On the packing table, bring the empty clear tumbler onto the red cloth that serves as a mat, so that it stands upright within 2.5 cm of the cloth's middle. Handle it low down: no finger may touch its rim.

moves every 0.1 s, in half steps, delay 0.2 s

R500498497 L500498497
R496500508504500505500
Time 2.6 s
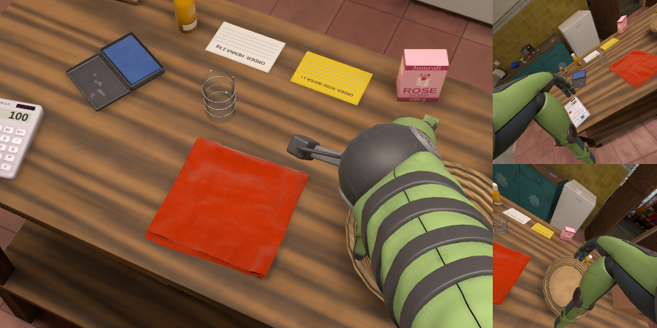C558 R534685351500600500548500587118t515472641i523610644m506610644e529587242 L405684372500600500451500413118t515527641i523390644m506390644e353576281

R491502527507500512500
R481508553512500521500
R474514574516500530500
R468522589521500537500
R465526595525500542500
R463530600526500543500
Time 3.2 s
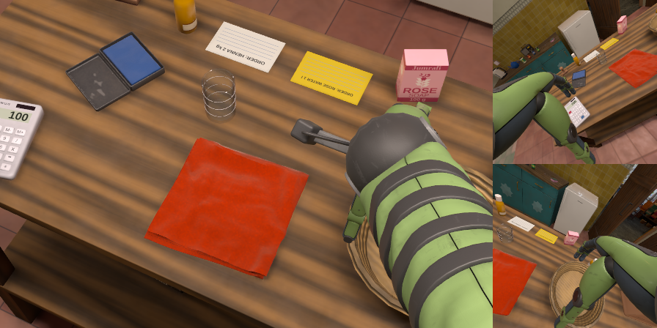C558 R531686359491599505548500588118t515472641i523610644m506610644e531590246 L405684372500600500451500413118t515527641i523390644m506390644e353576281

R463534600526500543500
R462540598526500543500
R461546594524502544500
R459552590524502544500
R456558587524502544500
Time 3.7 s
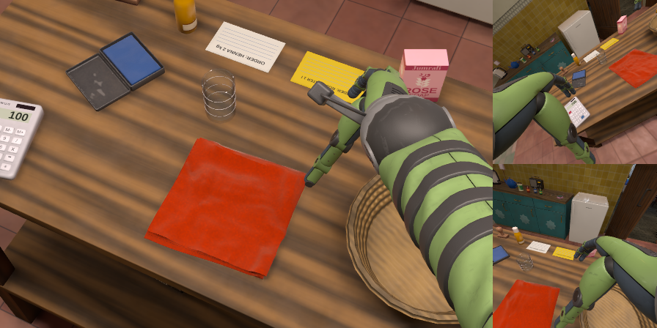C558 R522692380462590520548500588118t515472641i523610644m506610644e540605257 L405684372500600500451500413118t515527641i523390644m506390644e353576281

R456566583526500543500
R452572578526500543500
R452574568525500542500
R453574557522502538500
R459566542520502532500
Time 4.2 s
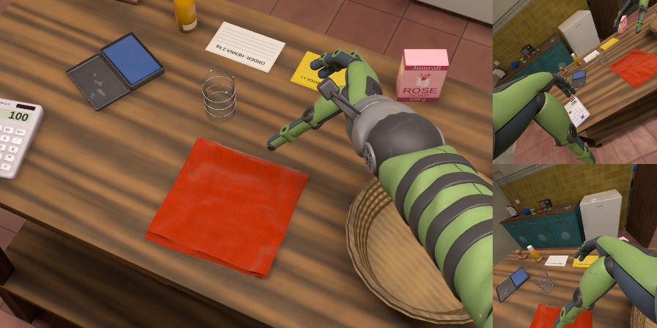C558 R512703399438570534548500588118t515472641i523610644m506610644e549630269 L405684372500600500451500413118t515527641i523390644m506390644e353577281

R467556529515502526500
R478538517512500519500
R488520507
hold
hold
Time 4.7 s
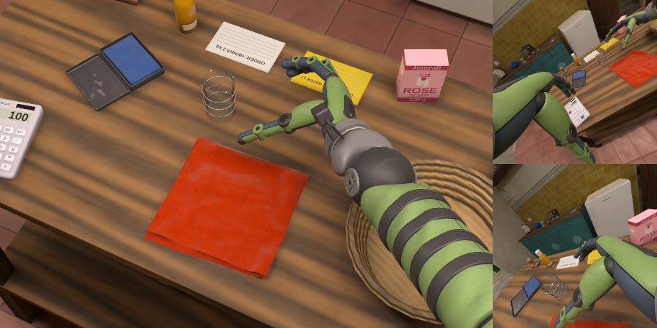C558 R503716408424551542548500587118t515472641i523610644m506610644e554658274 L405684372500600500451500413118t515527641i523390644m506390644e353577281

hold
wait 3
R499496496
hold
hold
hold
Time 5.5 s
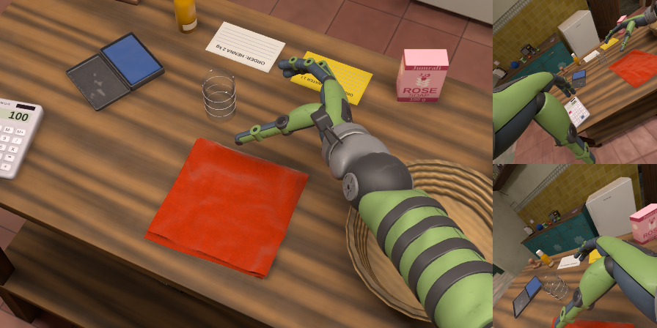C558 R502716409423548542548500588118t515472641i523610644m506610644e554661274 L405684372500600500451500413118t515527641i523390644m506390644e353577281

R497498500t500501500
R483506508t500505502i500494500m500494500
R467518516t500511502i500488500m500488500
R447528523t500512504i500488500m500488500
R440534527t500512501i500488500m500488500
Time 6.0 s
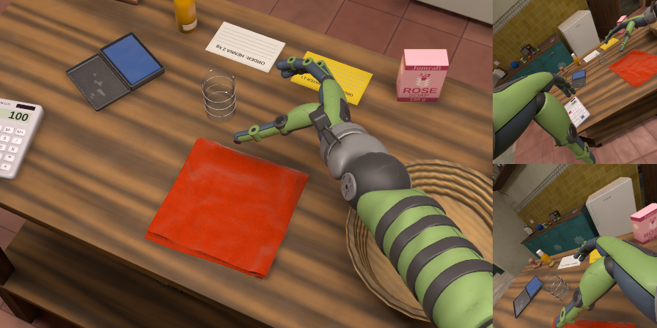C558 R501717409423548542548500588117t515475642i523607644m506607644e554661275 L405684372500600500451500413118t515527641i523390644m506390644e353577281

R438532528t500510500i500488500m500488500
R443532524t500510500i500496500m500494500
R452528520t500502503m500502500
R460522516500502500500t500494500i500498500m500498500e461512525
R469518512t500499498i500495500m500495500e471512518
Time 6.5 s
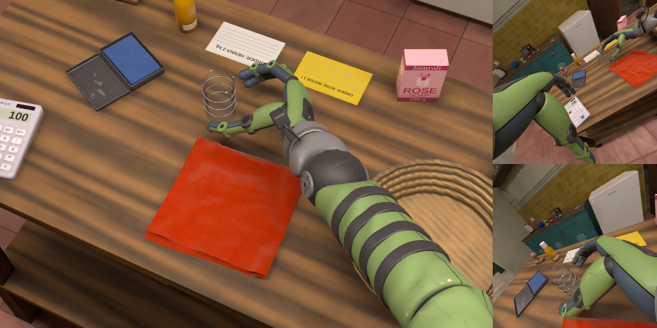C558 R489724415423548542548500588082t515493644i523591644m506590644e544663282 L405684372500600500451500413118t515527641i523390644m506390644e353577281

R475512510t500501497m500495500e475510514
Rt500505498m500497500e485504509
Ri500499500
R496498498t500503500
Rt500502501i500498500m500499500
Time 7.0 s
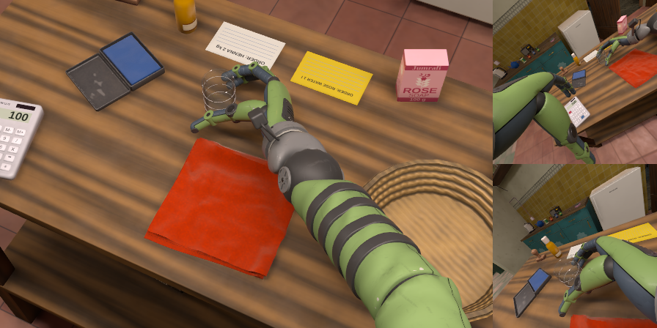C558 R484727417424549543549500587081t515491643i523587644m506587644e538665286 L405684372500600500451500413118t515527641i523390644m506390644e353576281

Rt500509502i500493499m500496499
R500498497t500502500i501500500m500500499
Rt500504500i500497500m500495500
Rt500504501i500495501
Rt500505501i500495500
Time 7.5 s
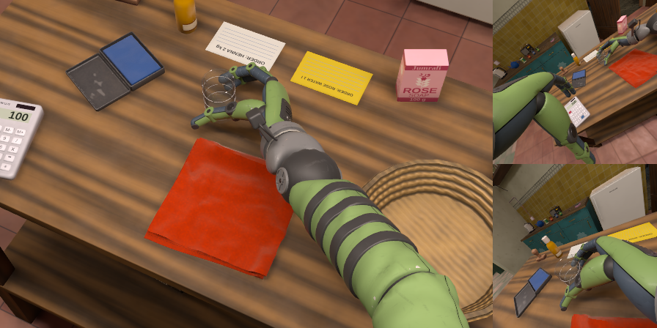C558 R483727417424548543549500587071t515498644i523583644m506584643e537664287 L405684372500600500451500413118t515527641i523390644m506390644e353576281

Rt500505501i500495500m500495500
Rt500504500i500494500m500495500
Rt500504500m500495500
Rt499499500i500495500m500501500
Rt499504501m500498500
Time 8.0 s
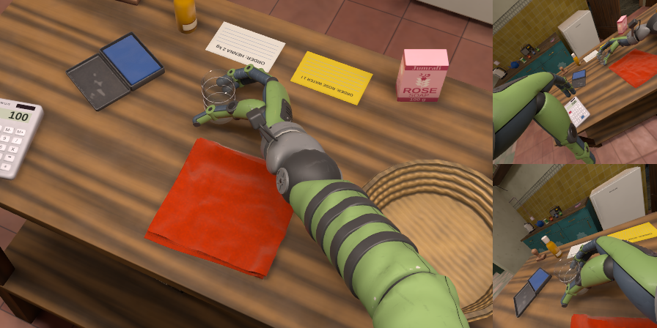C558 R483727417424548543549500587057t516504645i523575644m506577644e537664287 L405684372500600500451500413118t515527641i523390644m506390644e353576281

Rt500513502i499492498m500495499
Rt501523503i498488497m500493498
Rt501522502i498487496m500493498
Rt501521502i498484496m500491498
Rt501518501m500490498
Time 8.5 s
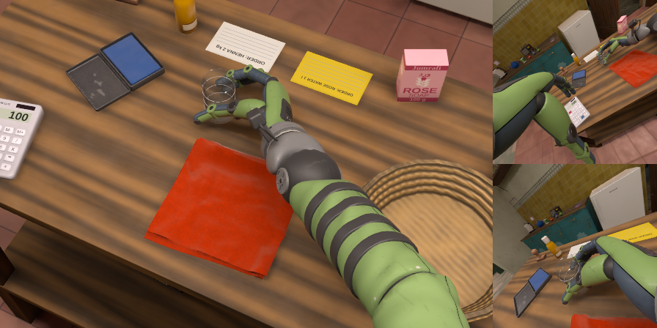C558 R483727417424548543549500587051t515509647i523573644m506577644e537664287 L405684372500600500451500413118t515527641i523390644m506390644e353576281

hold
Rm500490497
hold
R500496497
R500486497
R501474494
R499456483
R501448466
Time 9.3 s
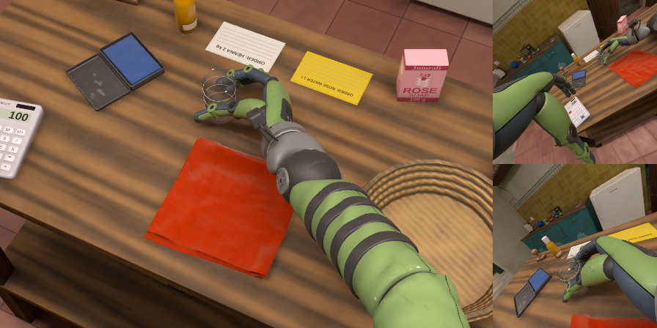C558 R483727417424549543549500587049t515511648i523573644m506576644e537664287 L405684372500600500451500413118t515527641i523390644m506390644e353576281

R503450439
R506462414e526398462
R509476389e533400451
R511488375e537410446
R512498372e534420446
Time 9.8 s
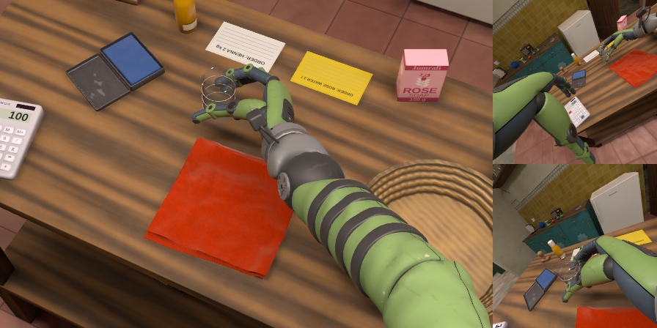C558 R484718410424548543549500587049t515511648i523573644m506576644e539648283 L405684372500600500451500413118t515527641i523390644m506390644e353576281

R508504377e532438450
R506510391e530456457
R505512409e526470465
R506518432e522486476
R502518453e516500488
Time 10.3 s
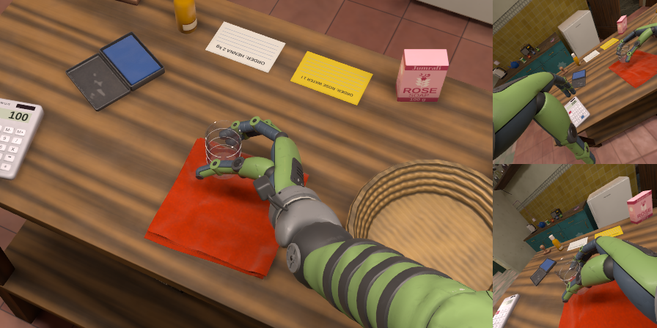C558 R486718385424548543549500587049t515511648i523573644m506576644e546632273 L405684372500600500451500413118t515527641i523390644m506390644e353577281

R499516473
hold
R501502494
hold
Rt500516500i499484496m500491498
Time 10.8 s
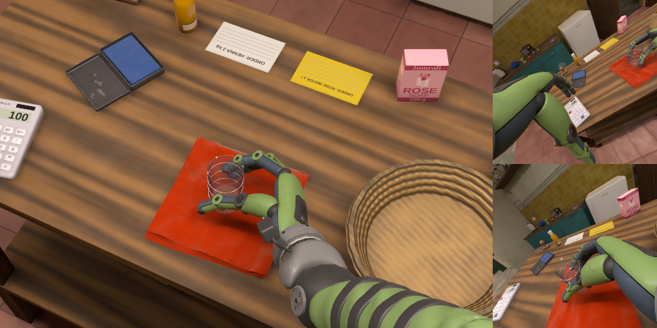C558 R486721376424548543549500587049t515511648i523573644m506576644e548630270 L405684372500600500451500413118t515527641i523390644m506390644e353576281

hold
R499502498
R499512498
R499520498
R502522499
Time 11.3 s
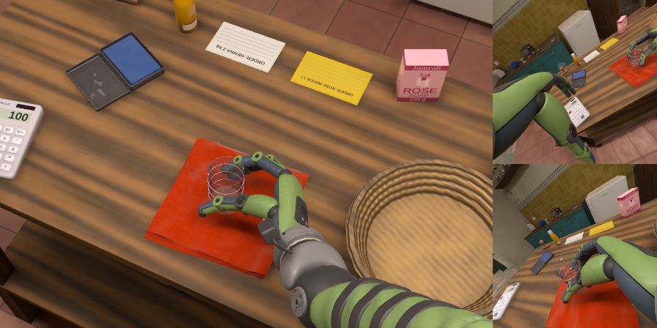C558 R486722376424548543549500587050t515510647i523573644m506577644e549630270 L405684372500600500451500413118t515527641i523390644m506390644e353576281

R502520499
R502516499
hold
R499506498
hold
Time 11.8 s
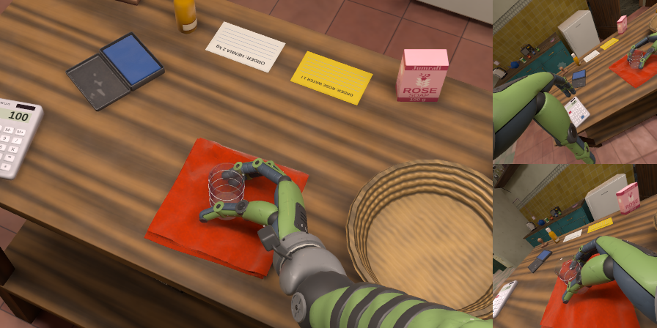C558 R486726376424548543549500587050t515510647i523573644m506577644e549633271 L405684372500600500451500413118t515527641i523390644m506390644e353576281

hold
hold
Rt501508501i499492498m500495499
Rt500501500i499500500m500499500
Rt500499500i500501500m500501500
Rt499499500i500502500m500502500
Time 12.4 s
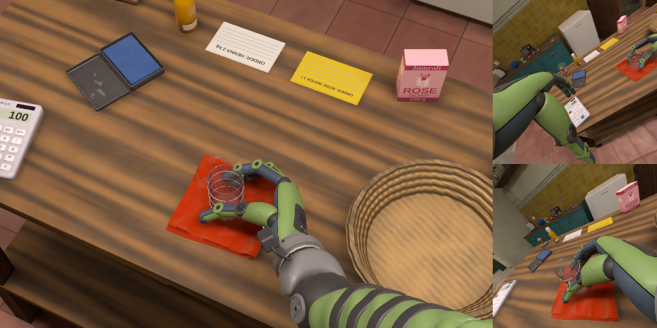C558 R486727376424548543549500587051t515509647i524573644m506577644e549634272 L405684372500600500451500413118t515527641i523390644m506390644e353576281

Rt500499500i500502500m500502500
Rt500498500i500502500m500502500
Rt500491498i500509499m500507499
Rt500485496i500513499m500512499
Rt500483497i500516499m500515499
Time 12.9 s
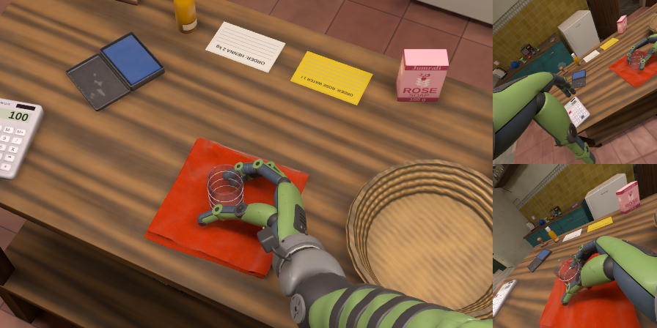C558 R486727376424549543549500587057t515506646i523577645m506580645e549634272 L405684372500600500451500413118t515527641i523390644m506390644e353576281

Rt500484500i500516500m500516500
Rt501487500i500517500m500517500
Rt500482496i500515500m500514500
Rt500488496
hold
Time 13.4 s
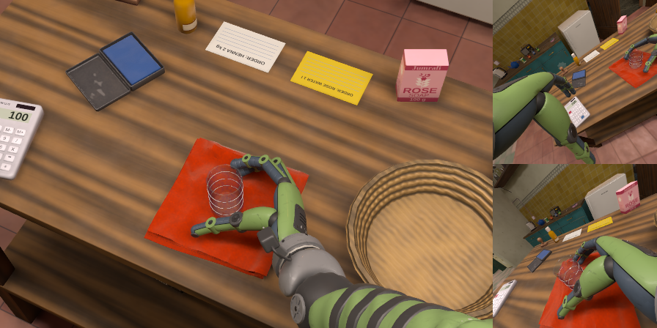C558 R486727376424548543549500587102t515485645i524601644m506602644e549634272 L405684372500600500451500413118t515527641i523390644m506390644e353576281

Rt500498499
hold
R506494495
R518486491
R538474483e530488467
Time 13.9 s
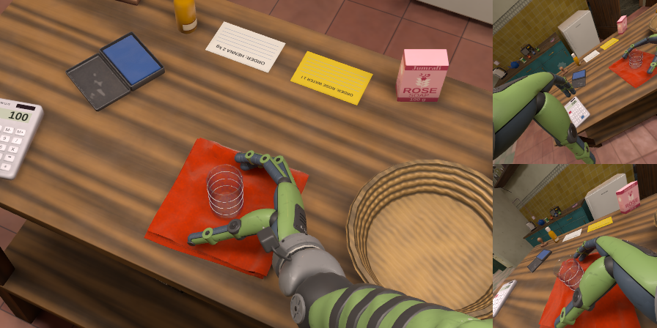C558 R486727376424548543549500587118t515473641i524610644m506610644e549634272 L405684372500600500451500413118t515527641i523390644m506390644e353576281

R557462476e543480448
R575444467e553472431
R586426458e558462414
R587412455e556454403
R581404457e549454403
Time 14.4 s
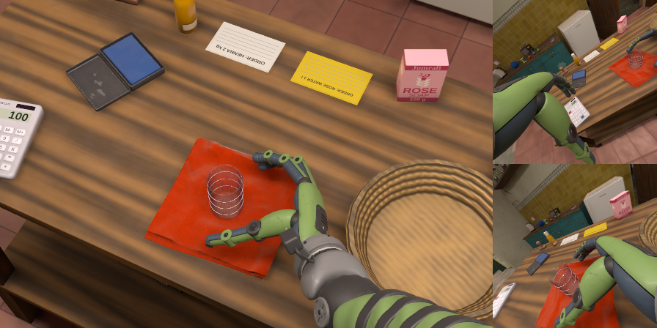C558 R494722373424548543549500587118t515473641i524610644m506610644e554631265 L405684372500600500451500413118t515527641i523390644m506390644e353577281

R563410464e539462414
R546422474
R526444482
R514466492
hold
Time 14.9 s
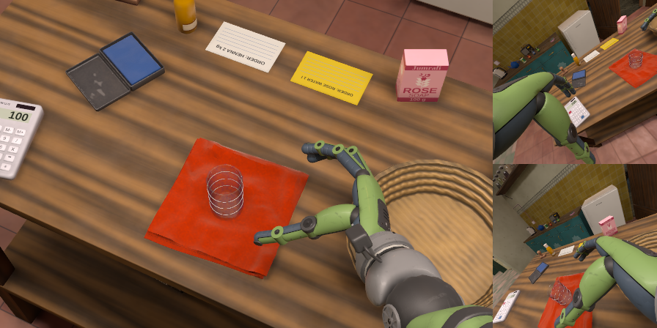C558 R509704365424549543549500587118t515473641i524610644m506610644e563622247 L405684372500600500451500413118t515527641i523390644m506390644e353576281

hold
R500498497
hold
hold
hold
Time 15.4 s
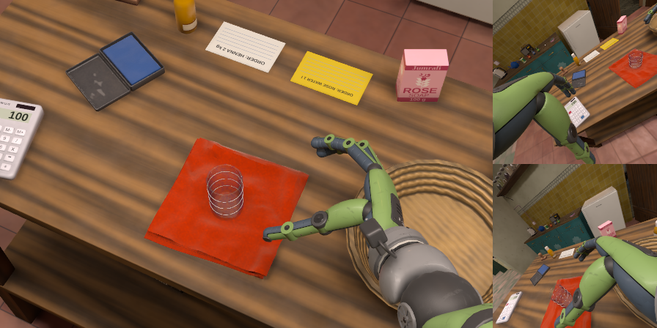C558 R511700364424549543549500587118t515473641i524610644m506610644e564620244 L405684372500600500451500413118t515527641i523390644m506390644e353576281

hold
hold
hold
hold
hold
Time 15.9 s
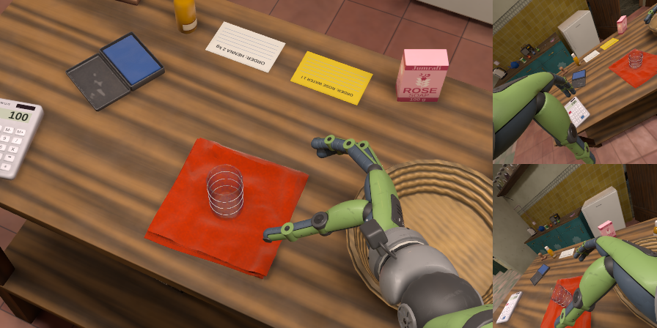C558 R511700364424548543549500587118t515473641i524610644m506610644e564620244 L405684372500600500451500413118t515527641i523390644m506390644e353576281

done
